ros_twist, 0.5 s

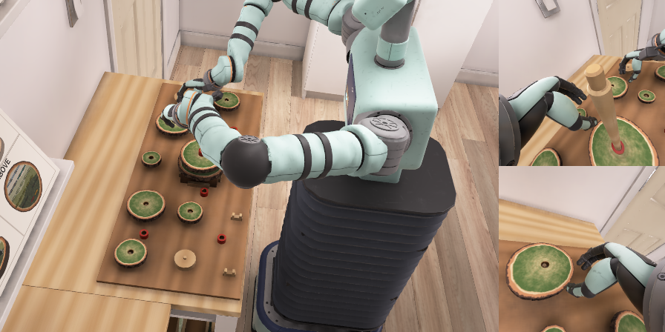R 531 -190 54, 21 27 -94, 79 -61 0, 38, tips 13 14 104, 20 64 105, 5 65 105. L 513 22 168, -18 -35 -92, -90 43 1, 38, tips 12 -14 105, 18 -65 106, 3 -65 105. Base. Camera 347 1019 1083, -2 -69 -72, -99 -8 10

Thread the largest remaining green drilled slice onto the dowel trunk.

right_twist: {linear: {x: 0.000, y: -0.001, z: 0.000}, angular: {x: 0.00, y: 0.00, z: 0.00}}
right_gripper: {position: 0.038}
right_thumb: {thumb_x: 0.000, thumb_y: 0.000, thumb_z: 0.000}
right_index: {index_x: 0.000, index_y: 0.000, index_z: 0.000}
right_middle: {middle_x: 0.000, middle_y: 0.000, middle_z: 0.000}
left_twist: {linear: {x: 0.108, y: -0.133, z: -0.077}, angular: {x: -0.14, y: 0.06, z: 0.01}}
left_gripper: {position: 0.038}
left_thumb: {thumb_x: 0.000, thumb_y: 0.000, thumb_z: 0.000}
left_index: {index_x: 0.000, index_y: 0.000, index_z: 0.000}
left_middle: {middle_x: 0.000, middle_y: 0.000, middle_z: 0.000}
cmd_vel: {linear: {x: 0.000, y: 0.000}, angular: {z: 0.000}}
